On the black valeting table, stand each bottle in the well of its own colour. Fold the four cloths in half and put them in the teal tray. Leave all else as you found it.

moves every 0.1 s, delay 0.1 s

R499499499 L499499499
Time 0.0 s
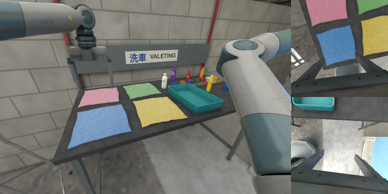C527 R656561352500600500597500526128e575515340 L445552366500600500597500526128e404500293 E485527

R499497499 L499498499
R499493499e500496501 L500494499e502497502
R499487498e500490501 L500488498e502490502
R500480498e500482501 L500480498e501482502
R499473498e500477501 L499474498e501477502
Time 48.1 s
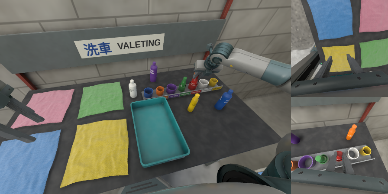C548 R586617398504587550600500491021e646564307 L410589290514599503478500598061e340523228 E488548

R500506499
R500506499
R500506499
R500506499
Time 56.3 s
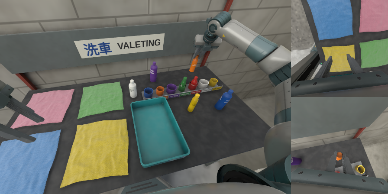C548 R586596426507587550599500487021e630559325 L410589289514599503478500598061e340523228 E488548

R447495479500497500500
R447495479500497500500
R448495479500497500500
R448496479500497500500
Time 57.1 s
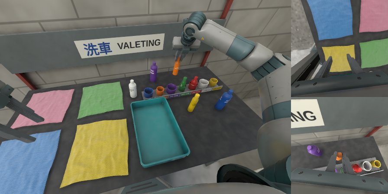C548 R554594413504586550600499493021e618559334 L410589289514599503478500598061e340523228 E488548

R459498463499494501500
R463499459499494501500
R467500456499493500500
R470501456500493500500
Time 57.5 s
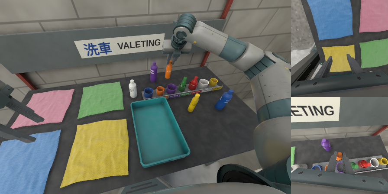C548 R538593401500586550600500500021e613560337 L410589289514599503478500598061e340523228 E488548

R474504459500494500500
R478508464500495500500
R486514475
R493518485499498500500
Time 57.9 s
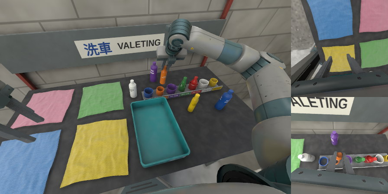C548 R528595388497586551600500506021e611561339 L410589289514599503478500598061e340523228 E488548

R498518494
R500514497
hold
R501503499
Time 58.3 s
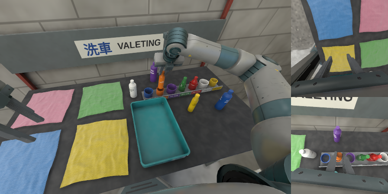C548 R526600384496587550600500508021e610564339 L410589289514599503478500598061e340523228 E488548

hold
hold
hold
R500500499
R501501499
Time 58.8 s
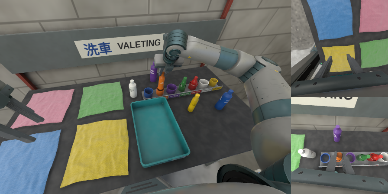C548 R527601384496587550600500508021e610564339 L410589289514599503478500598061e340523228 E488548

R501503499
R502505499
R502506498
R502506498
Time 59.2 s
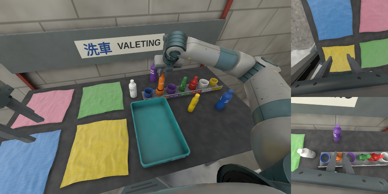C548 R527602384496587550600500508021e611565338 L410589289514599503478500598061e340523228 E488548

R501505499
R501505499
R500506500
R500506499
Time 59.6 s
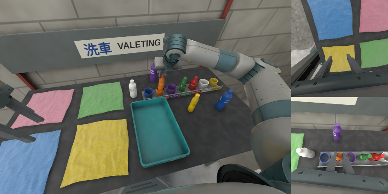C548 R527605384496587550600500508021e611566338 L410589289514599503478500598061e340523228 E488548

R501507499
R501506499
R501506499
R500506499
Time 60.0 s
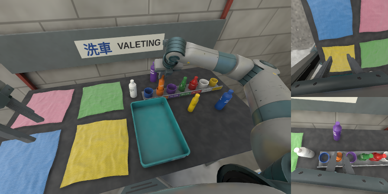C548 R527607384496587550600500508021e611567338 L410589289514599503478500598061e340523228 E488548

R500506499
R500506499
R501506499
R501506499
